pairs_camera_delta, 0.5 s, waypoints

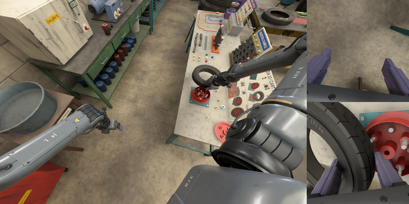R 451 -142 838, 9 -1 100, -15 99 3, 61. L -257 170 656, 3 45 89, 100 -3 -1, 94. Base. Camera 819, 0 -47 -88

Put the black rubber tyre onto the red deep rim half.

R: position x=-35 y=+67 z=-51 rotation rx=+1.6 ry=+2.5 rz=+4.1 grip=-10 | L: position x=+1 y=-1 z=+1 rotation rx=+0.1 ry=+0.0 rz=+0.0 | base forward=+0 left=+0 turn_left=+0.0
